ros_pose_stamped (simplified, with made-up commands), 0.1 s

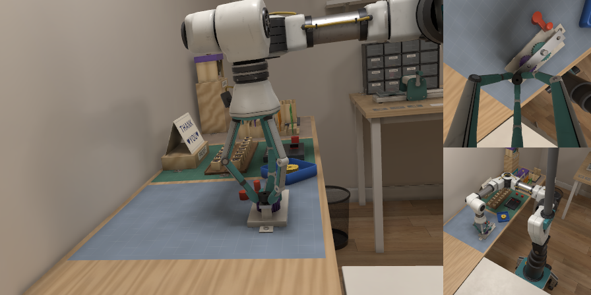R 440 152 54, -1 -1 -100, -96 -27 2, 20, tips 0 -16 198, 14 9 199, -14 9 199. Camera 339 811 311, 24 -94 -23, -97 -22 -12
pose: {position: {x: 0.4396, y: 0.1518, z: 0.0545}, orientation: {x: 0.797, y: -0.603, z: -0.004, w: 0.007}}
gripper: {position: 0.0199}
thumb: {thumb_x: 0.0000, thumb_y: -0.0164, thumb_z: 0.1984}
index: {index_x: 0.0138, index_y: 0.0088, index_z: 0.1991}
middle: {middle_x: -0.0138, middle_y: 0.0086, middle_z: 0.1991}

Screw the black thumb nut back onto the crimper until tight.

pose: {position: {x: 0.4399, y: 0.1523, z: 0.0546}, orientation: {x: 0.554, y: -0.833, z: -0.003, w: 0.003}}
gripper: {position: 0.0053}
thumb: {thumb_x: 0.0000, thumb_y: -0.0047, thumb_z: 0.1945}
index: {index_x: -0.0032, index_y: -0.0003, index_z: 0.1921}
middle: {middle_x: 0.0030, middle_y: -0.0025, middle_z: 0.1922}
